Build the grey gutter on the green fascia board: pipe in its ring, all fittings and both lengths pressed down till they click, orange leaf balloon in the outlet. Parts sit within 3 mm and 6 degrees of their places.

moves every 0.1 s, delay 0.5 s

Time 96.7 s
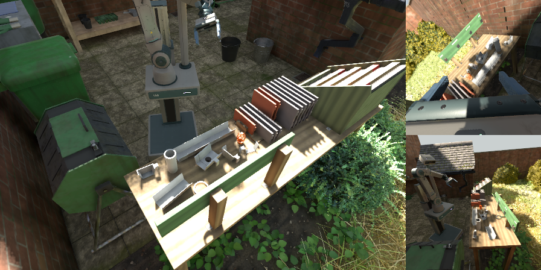C548 R508629525506548412409539515110e422576560

hold
R500498500
R500493500e500493500
R500485500e500485500
R500478500e500479500
R500474500e499478500
R500474500e499478500
R499476500e499478500
R500479500e500478500
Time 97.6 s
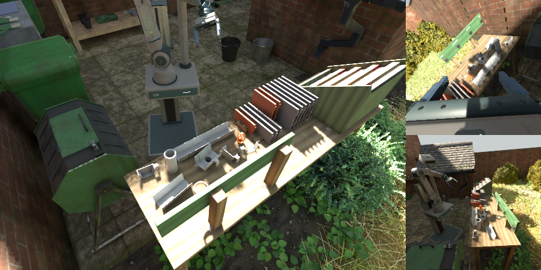C548 R508627525506548412409539515110e422575560

R500479500e500478500
R500478500e500478500
R500478500e500478500
R500479500e500478500
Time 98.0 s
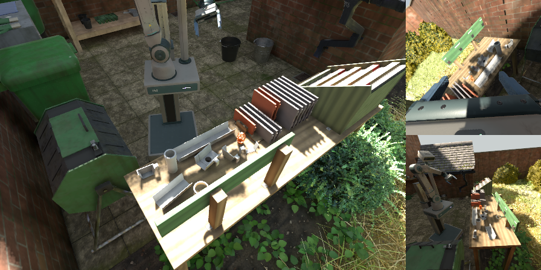C548 R508617525506548412409539515110e422567560

R500479500e500478500
R500478500e500478500
R499480500e500478500
R500486500e502479500
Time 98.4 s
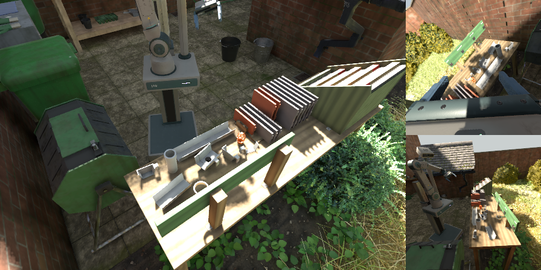C548 R508608525506548412409539515110e422558560

R500494500
hold
hold
hold
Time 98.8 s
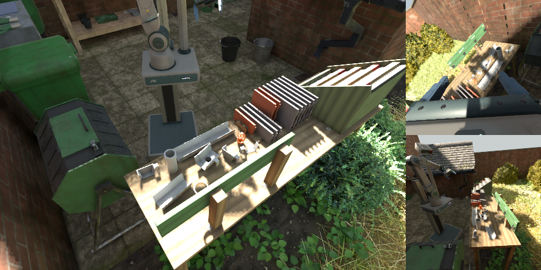C548 R508599526506548412409539515110e422549560

hold
B500500501
B500500509
B500500524
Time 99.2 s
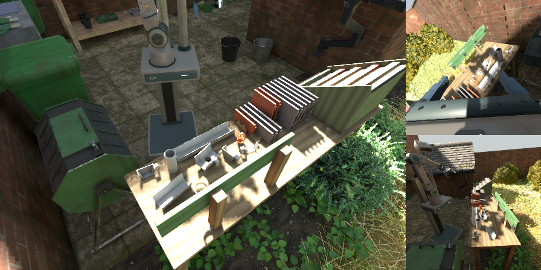C548 R508597526506548412409539515110e422543560

B500500542
B500500558
R500500501 B500500568
B500500573
B500500572
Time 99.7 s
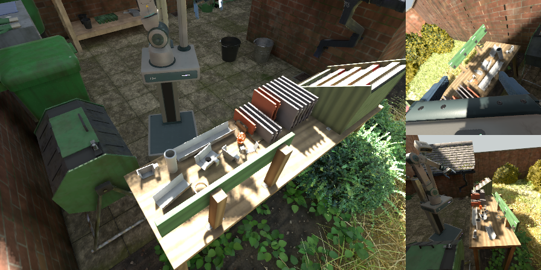C548 R509597526507548412409539514110e422543560

B500500568
B500500559
B500500546
B500500529
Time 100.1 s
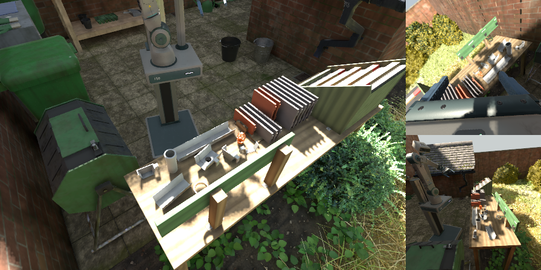C548 R516597539521548415408539499110e425543558

B501500512
R500500499 B509500504
B523500505
B540500512
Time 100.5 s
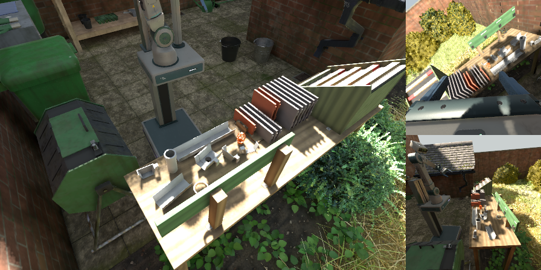C548 R521597554536548420410539482110e428543556

B552501518
B559501521
B561501521
B558501519
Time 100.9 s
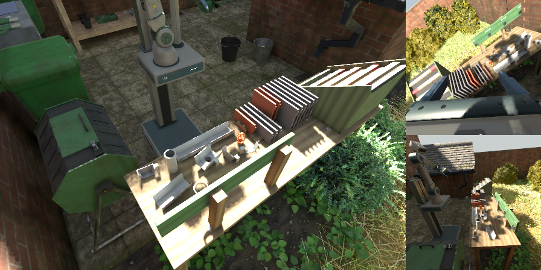C548 R522597556540548421410539478110e430543555

B550501517
B537501513
B522500506
hold
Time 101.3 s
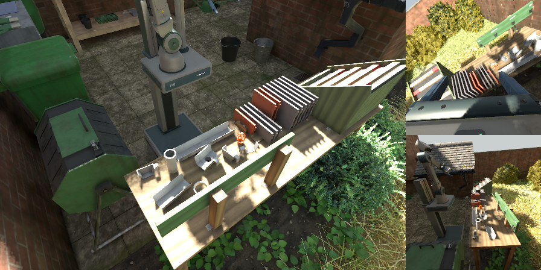C548 R535597541543548424412539474110e441543538

hold
R499499501
hold
hold
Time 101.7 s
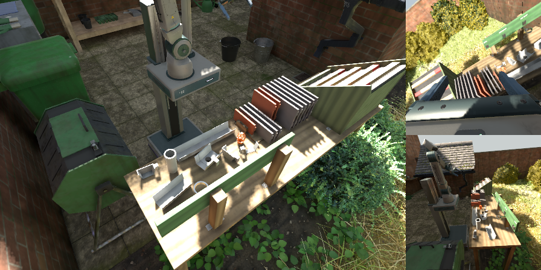C548 R547597529547548426413539470110e454543521

hold
hold
R494502492500500501475
R488506484501500502500
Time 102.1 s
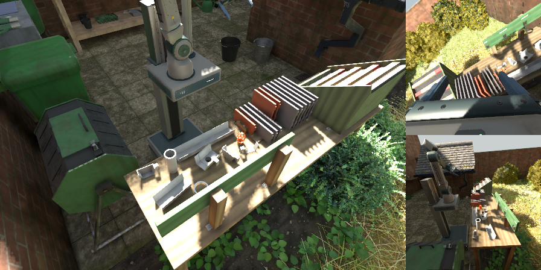C548 R547597529547548426413539470110e455543519

R486514473502499505500
R489522465502499509500
R496525455503498511500
R500522448503498510500
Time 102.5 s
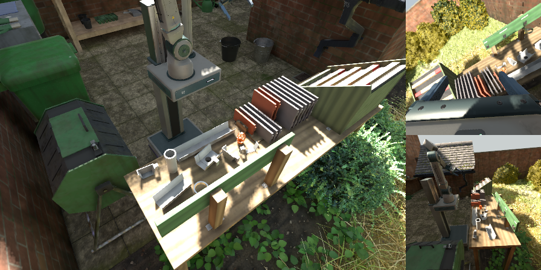C548 R547597529547548426413539470109e455543519

R499516444502499508500e482507487
R497512443501499506500e482508487
R494509442501499505500e479510488
R490507441501499504500e476511491
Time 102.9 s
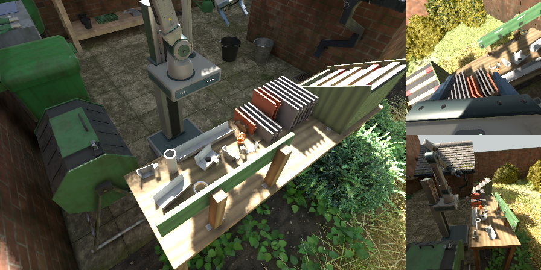C548 R542603517543554427410531470085e447545515

R485505442501500503500e474512491
R481504444500500502500e473514491
R476504446500500502500e470517492
R471504448500500502500e468519493
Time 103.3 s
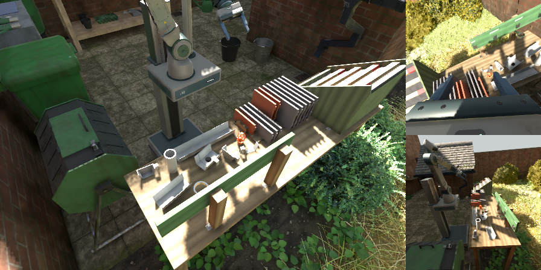C548 R541610494538561430408523469085e440548510

R466503451500500502500e465523494
R463503454500500502500e463526495
R458503457500500502500e461530498
R455504461500500502500e460533501
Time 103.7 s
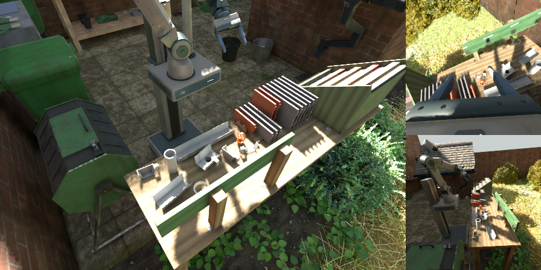C548 R534613471536563431407519469085e430553506

R451505465500500502500e460536505
R449506469500500503500e462537509
R448506472500500503500e464538512
R447507474500500503500e468538515
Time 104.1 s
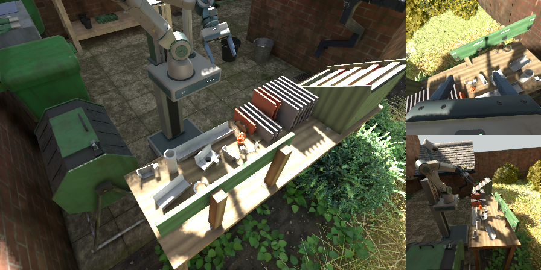C548 R520615452535565432407517468085e416563504

R445509476501500504500e471538517
R445511478501500504500e475537518
R446514481501500505500e480527526
R447518483501500505500e487517531
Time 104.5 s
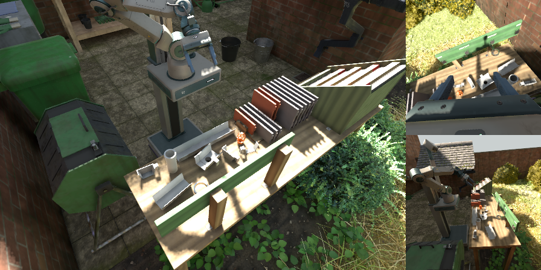C548 R499617438533566433406514468085e399577505

R454528486501499505500e493508531
R463539487501499505500e496505523
R477549487501500504500e501496511
R488555487500500503500e504492499
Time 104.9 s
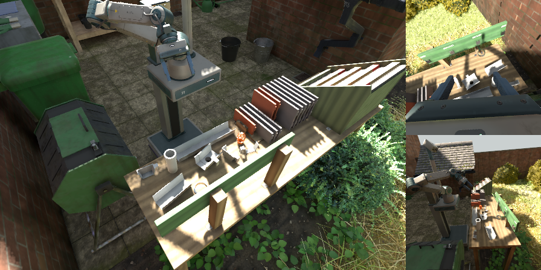C548 R477621429530569434406510467085e387593512

R495557485500500502500e501500485
R499557484500500502500e501503475
R501556482e501507468
R503556483e501509466
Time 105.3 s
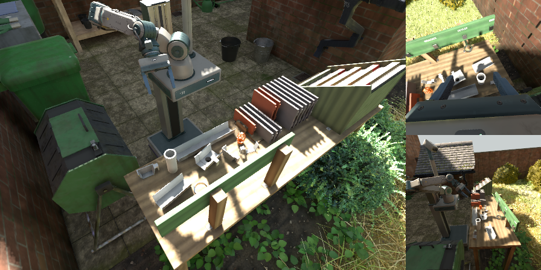C548 R459634423526572435406504466085e383599523

R505556484e500518463
R506556485500500501500e501521461
R507554486e504520461
R507551488e505519464
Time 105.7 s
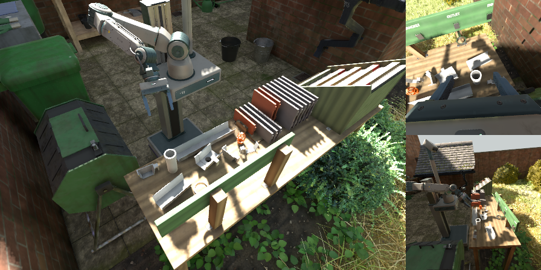C548 R457658417524573436406501466085e383599519

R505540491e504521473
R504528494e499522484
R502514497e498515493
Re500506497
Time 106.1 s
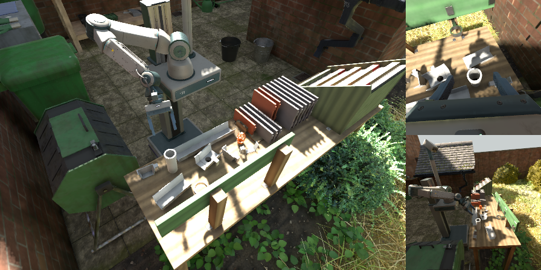C548 R459681410524573436406500466085e383605504

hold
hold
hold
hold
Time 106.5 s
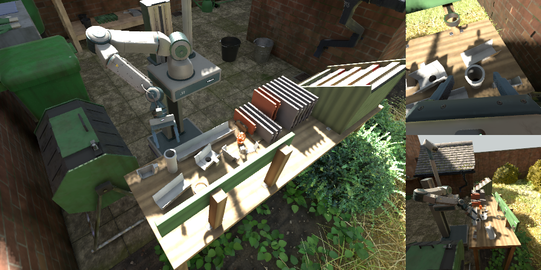C548 R461697407524573436406500466085e384614492

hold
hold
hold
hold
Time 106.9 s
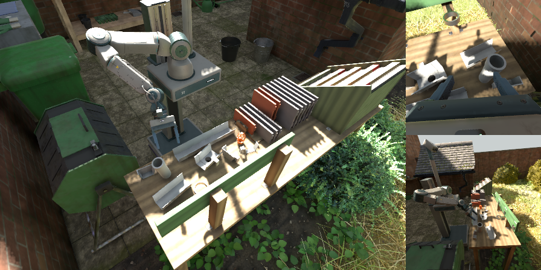C548 R461697406523573436406500466085e384615492

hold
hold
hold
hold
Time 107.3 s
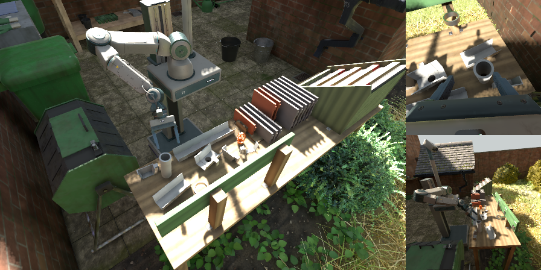C548 R461697406523573436406500466085e384615492

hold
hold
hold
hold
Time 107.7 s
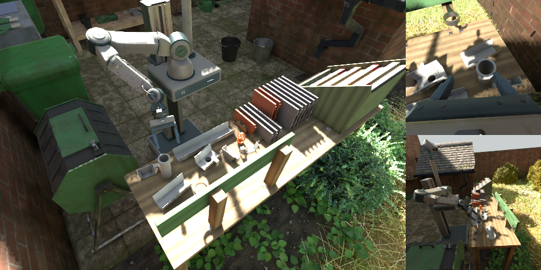C548 R461697406523573436406500466085e384615492

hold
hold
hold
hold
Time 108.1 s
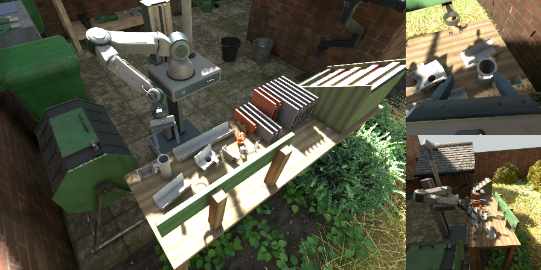C548 R461697406523573436406500466085e384615492

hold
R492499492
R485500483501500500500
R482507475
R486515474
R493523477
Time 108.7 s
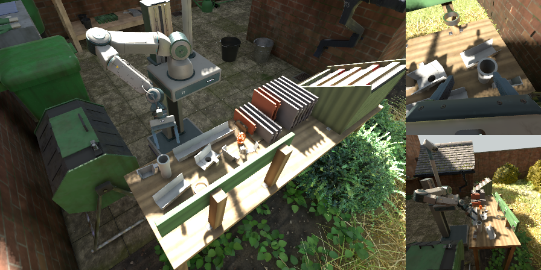C548 R461697406523573436406500466085e384615492

R500525483e504521482
R504522489e505514483
R503516493e505509487
R501509496e502506494
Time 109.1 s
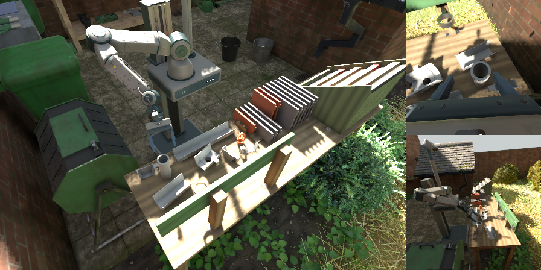C548 R456698401523573436406500466085e385612490

hold
hold
hold
R500500500500500500494
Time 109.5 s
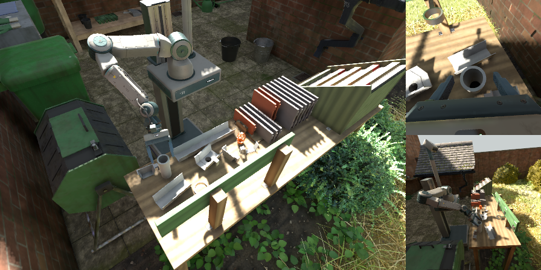C548 R455707393524573436406500466085e387619483

hold
R501500500500500500494
hold
R500500500500500500494
